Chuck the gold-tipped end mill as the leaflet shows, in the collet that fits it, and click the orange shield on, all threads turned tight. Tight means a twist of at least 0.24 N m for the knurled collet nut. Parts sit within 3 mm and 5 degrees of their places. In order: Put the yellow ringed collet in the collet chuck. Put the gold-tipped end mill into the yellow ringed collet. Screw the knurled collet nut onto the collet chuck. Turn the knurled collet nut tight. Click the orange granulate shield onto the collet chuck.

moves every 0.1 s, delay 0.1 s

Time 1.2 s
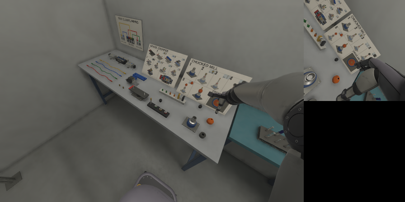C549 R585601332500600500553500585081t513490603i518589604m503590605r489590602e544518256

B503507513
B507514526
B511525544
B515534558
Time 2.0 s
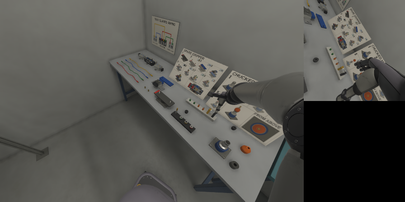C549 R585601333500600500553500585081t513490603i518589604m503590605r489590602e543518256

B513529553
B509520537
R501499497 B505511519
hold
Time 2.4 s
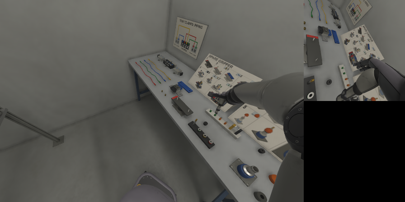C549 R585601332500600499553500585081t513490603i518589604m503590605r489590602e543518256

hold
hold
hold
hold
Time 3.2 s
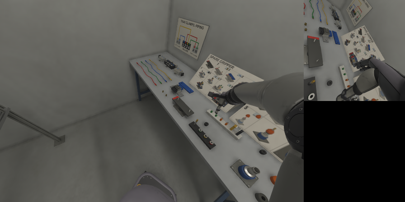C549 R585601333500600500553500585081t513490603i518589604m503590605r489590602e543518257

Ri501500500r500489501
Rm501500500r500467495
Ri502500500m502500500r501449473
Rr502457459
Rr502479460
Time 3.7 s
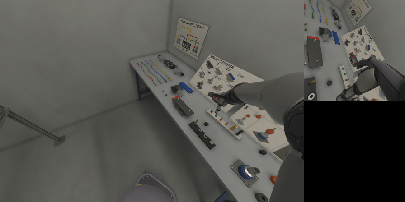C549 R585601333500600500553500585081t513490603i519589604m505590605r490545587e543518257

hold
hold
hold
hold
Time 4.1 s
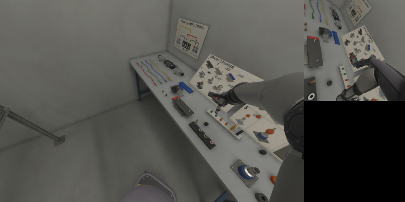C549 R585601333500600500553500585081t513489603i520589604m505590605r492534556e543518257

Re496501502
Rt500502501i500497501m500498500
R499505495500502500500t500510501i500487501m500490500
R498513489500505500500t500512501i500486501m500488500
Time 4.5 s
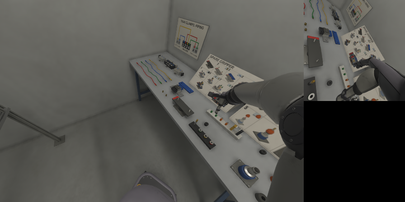C549 R585602332500600500553500585081t513492604i520584606m505586605r492534556e542518257

R497526481500507500500t500511501i500489500m500488500
R495537475500509500500i500490500m500488500
R495547470500510500500t500504499i500489500m500488500
R495553468500510500500t500503498i500489500m500488500
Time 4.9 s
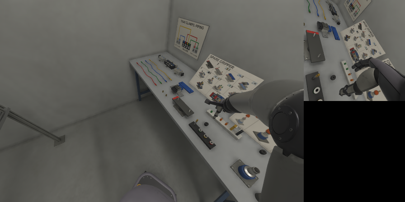C549 R584613325500600500561500579053t513504605i520568606m505570605r492534556e540520259

R495557469500509500500t500507499i500495500m500495500
R495557473500509500500t500510500i500496500m500495500
R496553479500507500500i500498500m500499500e514524520
R497547485500506499500t500511499i500492498m500492498r500500499e515525519
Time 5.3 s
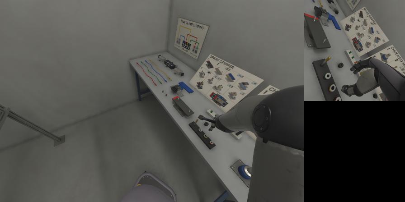C549 R583633315499600500569500572037t513512605i520562606m505563605r492534556e543526265

R498538491t500503500i500499500m500498500e514523516
R499530495t500507499i500498499m500496499
R499519498500501500500t499500500i500503501m500502501
Rr500500501
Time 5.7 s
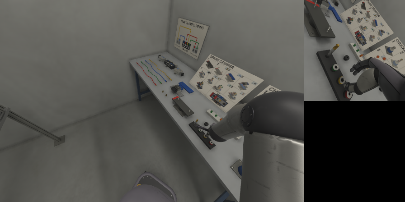C549 R582644313500600500571500570028t513519604i520559605m505559605r492534555e547532269

Rt500498500
Ri500501500
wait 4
R499499500
hold
hold
R499507500
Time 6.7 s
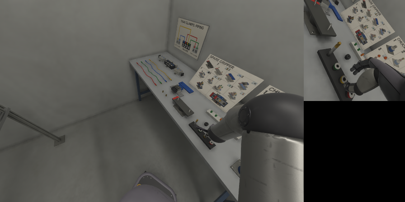C549 R582645313500600500572500570031t513517604i520561605m505561605r492534556e548534270

R499516500e512512504
R500521500e515516506
R500520500e514516505
R499513500
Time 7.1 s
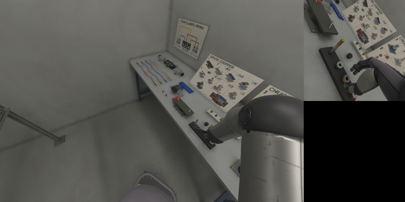C549 R583650313500600500572500570031t513517604i520561605m505561605r492534556e552538272

hold
hold
hold
Rt500504500i500495500m500496500
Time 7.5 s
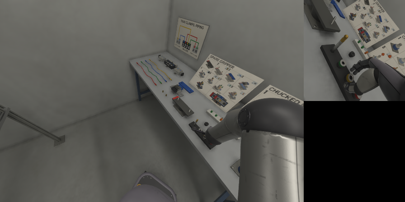C549 R582652313500600500572500570031t513517604i520561605m505561605r492534556e552539273

Rm500495500
Rt500504500i500494500m500495500
Rt500504501i500494500m500495500
Ri500494500m500495500
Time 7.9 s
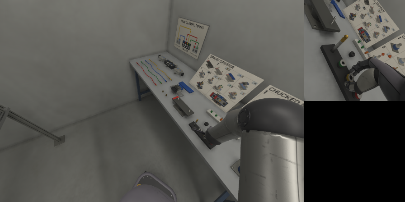C549 R582652313500600500572500570021t513522604i520554606m505555605r492534556e552539273

Rt500504500i500494500m500495500
Rt500506500i500494500m500495500
Rt500503499i500498499m500499499
Rt500507498i499497498m500498498r500500499
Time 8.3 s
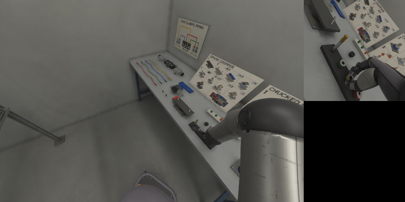C549 R582652313500600500572500570015t513523605i520550606m505552606r492534556e552539273

Rr500500497
R500498500t501508498i499496499m500496499
R500489500
R500478499r500500498
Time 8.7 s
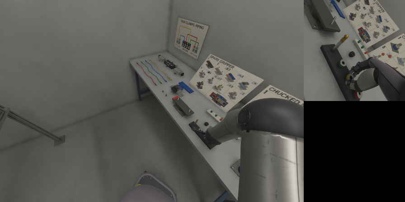C549 R582652313500600500572500570014t513524605i520550606m505552605r492534553e552539272

R502464496500501500500
R505455491500502500500
R513451482500503500500r500500498
R521452472500504500500
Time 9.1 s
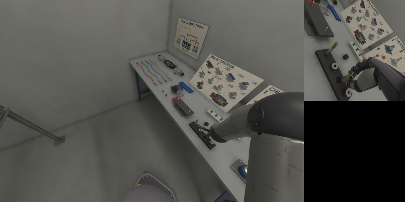C549 R584638311500600500573500568014t513524605i520550606m505552605r492534551e549528266

R529459463500505500500
R534466457499506500500
R536475453499506500500
R537481452499506500500
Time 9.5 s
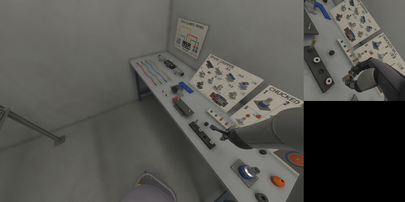C549 R595625297500600500577500563014t513524605i520550606m505552605r492534550e553518253

R538487450500506500500
R539491450500506500500
R538497451500506500500
R536502453499505500500r499501499
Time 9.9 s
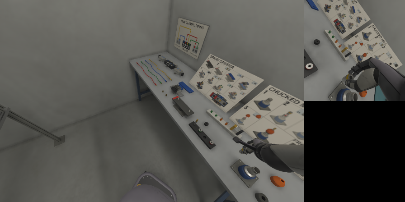C549 R609622280500600500582500558014t513524605i520550606m505552605r492534550e564514239

R531507459499505500500
R526510467500505500500
R517514479
R509515488500503499500
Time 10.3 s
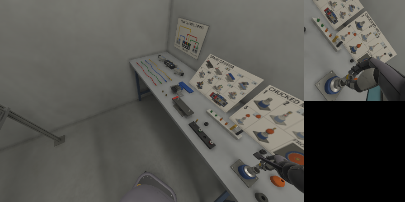C549 R619625268499600500585500553014t513524605i520550606m505552605r491535549e573516230

R503511495
R500505499
hold
hold
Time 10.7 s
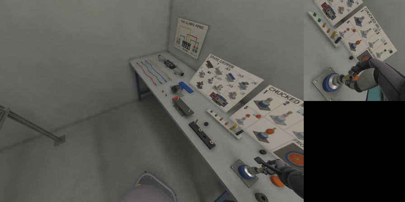C549 R620629266500600500585500552014t513524605i520550606m505552605r491535549e576518230

hold
R499504503
R498508505499500500500
R498512505
R498514503
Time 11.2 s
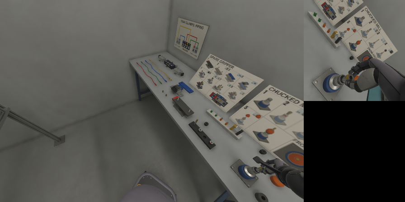C549 R620630267500600500585500552014t513524605i520550606m505552605r491535549e577520232

R499514501
R499513500
hold
hold
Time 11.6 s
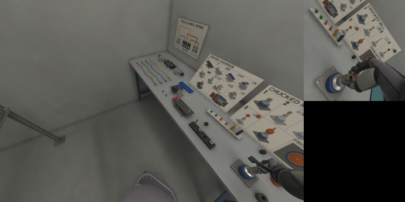C549 R619635268500600499585501552014t513524605i520550606m505552605r491535549e580523234

R499500500
hold
hold
hold
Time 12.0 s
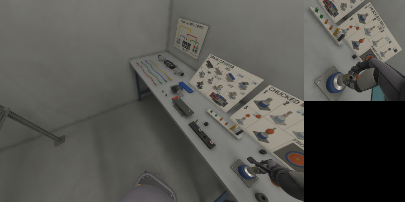C549 R620636267500600499585500552014t513524605i520550606m505552605r491535549e580523234

Rt501505499i500497499m500497499
Rt500502500i500499500m500499500
Rt500499500i500501500m500501500
Rt500498500i500502500m500502500
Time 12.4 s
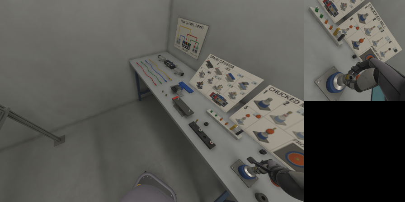C549 R620636267500600499585500552015t513524605i520550606m505552606r491535549e580523234

Rt500497500i500504500m500504500
Rt500496500i500505500m500505500
Ri500507500m500505500r500499503
Rt500499500r500499504
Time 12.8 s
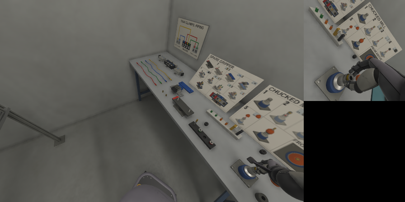C549 R620636267500600499585501552023t512520605i520555606m505557606r491535549e580523234

Rr500499504
Ri500501500r501500503
R499498500r501500502
R499490500500499500500r500500502
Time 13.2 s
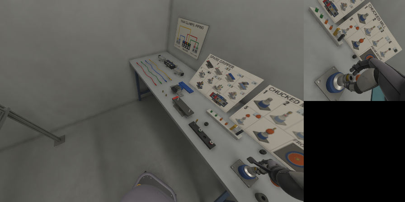C549 R620636267500600499585501552027t512520605i520559606m505559606r492534554e580523234

R497480503500497500500
R489472513500488500500
R480471526500479500500
R470476539500472500500
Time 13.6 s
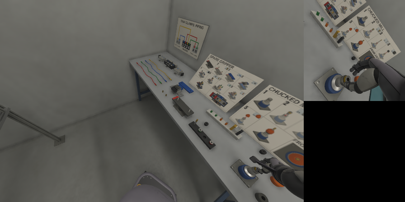C549 R618629270500600499581501558027t512520605i520559606m505559606r491534555e576519230

R465482547500470500500
R462488551500470500500
R461491553500470500500
R460494553501471501500
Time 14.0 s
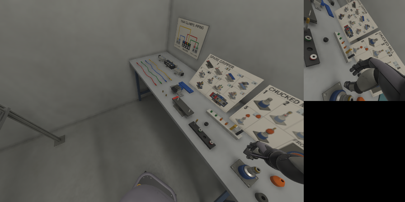C549 R606623286500600499556501583027t512520605i520559606m505559606r491534555e574517231

R460496553501471501500
R460497553501472501500
R460499554500471500500
R460501554500471500500
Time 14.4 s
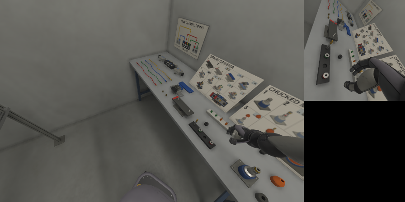C549 R593622304500600499525501597027t512520605i520559606m505559606r491534555e576521237

R460503553501471500500
R461505551501471501500
R463507548501472501500
R468509542501473501500
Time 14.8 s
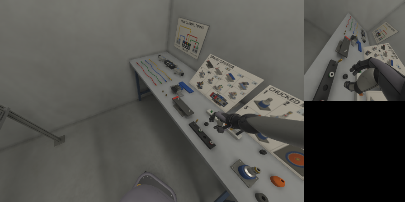C549 R579623322500600499490501599027t512520605i520559606m505559606r491534555e580531246

R474512535501476500500
R483515523501482500500
R491516512501488500500
R496512504
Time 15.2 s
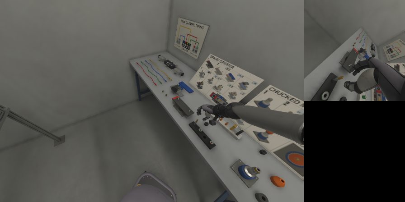C549 R571628333500600499463501593027t512520605i520559606m505559606r491534555e584542252

hold
hold
hold
hold
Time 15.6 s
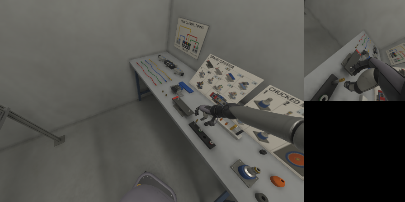C549 R571630334500600500460500592027t512520605i520559606m505559606r491534555e585544253

hold
R499507500
R498515500
R498524500
R499528500
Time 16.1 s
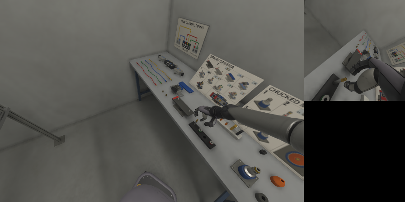C549 R571635334500600500460500592027t512520605i520559606m505559606r491534555e585546254

R499530500
R499529499
R499524500500500500500
R499518499
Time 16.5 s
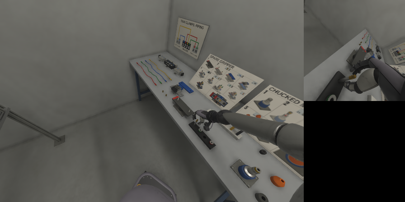C549 R571645334500600500460500592027t512520605i520559606m505559606r491534555e586554256

R499511500
hold
hold
R498499499
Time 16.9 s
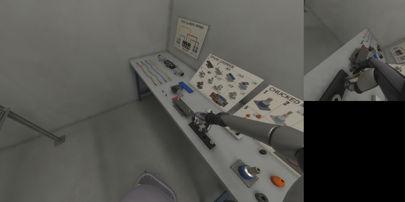C549 R571648334500600500460500592027t512520605i520559606m505559606r491534555e587556257

hold
hold
R499499500t500506500i500494500m500495500
Rt500507500i500493500m500494500
